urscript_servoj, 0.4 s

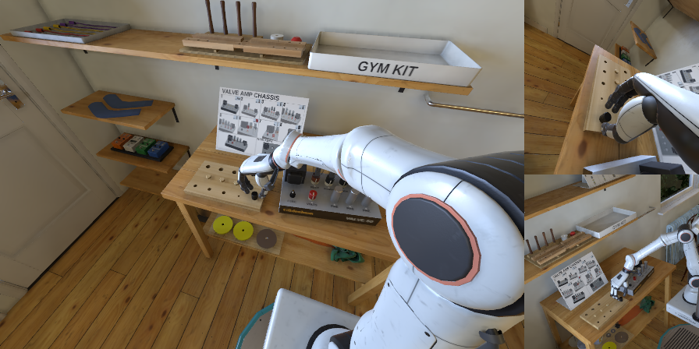R joints -31 9 118 38 39 -90, 458 363 69, 0 0 -100, 27 96 0, 36, tips 21 38 176, 34 95 178, 9 95 178, -14 57 94, -31 55 85. Torso joints 434. Base. Head 19 47. Camera 16 183 680, 64 22 -73, 32 -95 0
servoj([-0.5394, 0.1567, 2.0619, 0.6567, 0.6867, -1.5716])
rq_move(188)
set_thumb([0.021, 0.038, 0.176])
set_index([0.034, 0.095, 0.178])
set_middle([0.009, 0.095, 0.178])
set_ring([-0.014, 0.057, 0.094])
set_little([-0.031, 0.055, 0.085])
set_torso([0.434])
set_base([0.000, 0.000, 0.0000])
set_head([0.3294, 0.8240])

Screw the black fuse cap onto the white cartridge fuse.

servoj([-0.5384, 0.1796, 2.0755, 0.7066, 0.6598, -1.6161])
rq_move(209)
set_thumb([0.021, 0.044, 0.176])
set_index([0.034, 0.088, 0.178])
set_middle([0.009, 0.088, 0.178])
set_ring([-0.014, 0.058, 0.094])
set_little([-0.030, 0.055, 0.085])
set_head([0.3278, 0.8235])
